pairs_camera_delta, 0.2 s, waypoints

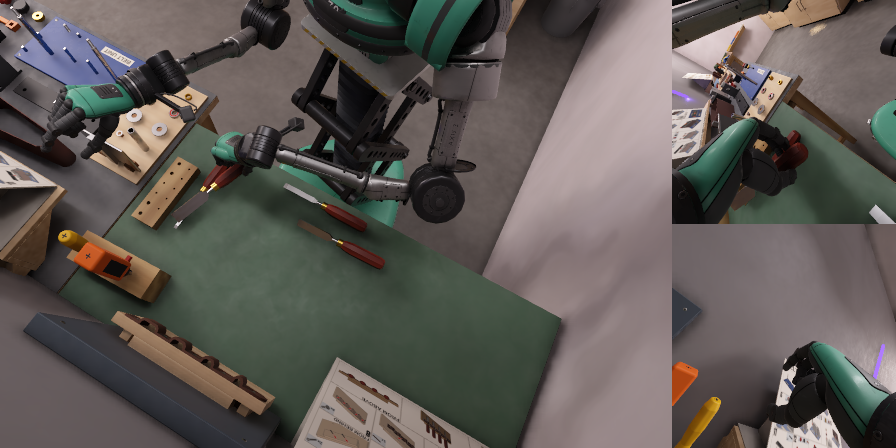R -461 -129 682, -64 74 20, -29 1 -96, 37, tips 15 12 124, 15 82 125, 6 44 74, -10 40 66, -21 39 60. L -226 -137 931, -16 43 89, 69 69 -21, 21, tips 15 -28 124, 24 -63 125, 7 -64 125, -10 -41 56, -22 -41 51. Base. Camera 1732, 4 -33 -94

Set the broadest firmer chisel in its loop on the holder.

R: position x=+4 y=+6 z=-3 grip=-1 thumb thumb_x=+0 thumb_y=+0 thumb_z=+0 index index_x=+0 index_y=+0 index_z=+0 middle middle_x=+0 middle_y=+0 middle_z=+0 ring ring_x=+0 ring_y=+0 ring_z=+0 little little_x=+0 little_y=+0 little_z=+0 | L: position x=+0 y=+1 z=-13 rotation rx=+1.2 ry=-1.0 rz=-0.9 grip=-14 thumb thumb_x=+3 thumb_y=-26 thumb_z=-9 index index_x=-2 index_y=+13 index_z=-4 middle middle_x=-1 middle_y=+12 middle_z=-5 ring ring_x=+0 ring_y=-2 ring_z=-1 little little_x=+0 little_y=+0 little_z=+0 | base forward=+0 left=+0 turn_left=+0.0
